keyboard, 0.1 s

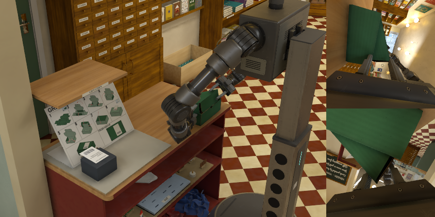R 279 1096 2081, -71 21 -67, 65 58 -50, 47. L 162 1116 1930, 47 -3 88, -2 -100 -3, 46. Base. Camera 1213, 0 50 87, 100 0 0

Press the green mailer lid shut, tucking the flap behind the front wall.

R> d1 f2 x2
